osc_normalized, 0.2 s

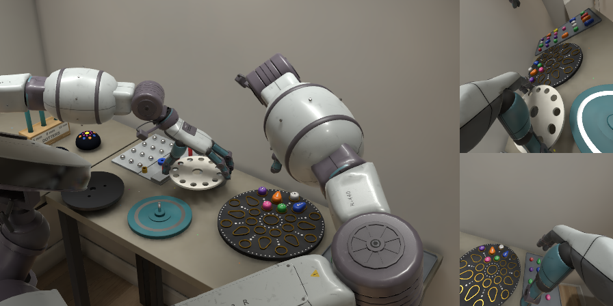R 791 28 280, 0 0 -100, 100 0 0, 119, tips 21 -14 152, 30 130 154, 6 130 155. L 731 356 69, 10 6 -99, -73 68 -4, 119, tips 22 28 144, 30 -143 146, 5 -143 148. Camera 20 -719 962, 51 67 -54, 80 -60 2

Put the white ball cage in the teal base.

[0.000, 0.000, 0.000, 0.000, 0.000, 0.000, -1.00, 0.000, 0.000, 0.000, 0.000, 0.000, 0.000, 0.000, 0.000, 0.000, -0.269, -0.078, -0.004, -0.003, 0.003, 0.028, -1.00, 0.000, 0.000, 0.000, 0.000, 0.000, 0.000, 0.000, 0.000, 0.000]
